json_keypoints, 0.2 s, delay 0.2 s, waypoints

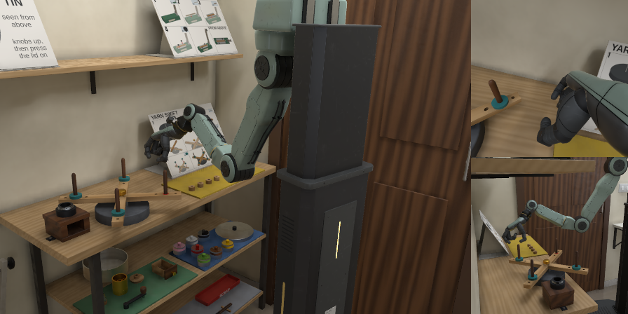R 706 82 942, -5 42 -90, 99 12 0, 31, tips 22 21 131, 22 91 132, 8 53 89, -14 48 80. Base. Camera -822 855 1504, 75 -59 -30, -61 -79 2
{"arm": {"points": [712.5, 30.6, 1050.7, 681.1, 78.5, 942.2, 731.8, 84.7, 942.3], "thumb": [21.6, 21.5, 130.7], "index": [21.5, 90.6, 132.2], "middle": [8.3, 52.7, 89.4], "ring": [-13.5, 48.1, 79.9]}, "base": [0.0, 0.0, 0.000]}

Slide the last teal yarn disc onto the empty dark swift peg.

{"arm": {"points": [711.8, -67.1, 1043.6, 693.6, -13.2, 934.9, 743.8, -20.0, 935.0], "thumb": [21.7, 21.3, 130.1], "index": [21.6, 90.6, 132.3], "middle": [8.3, 52.7, 89.5], "ring": [-13.5, 48.0, 79.5]}, "base": [-0.7, 0.0, 0.000]}
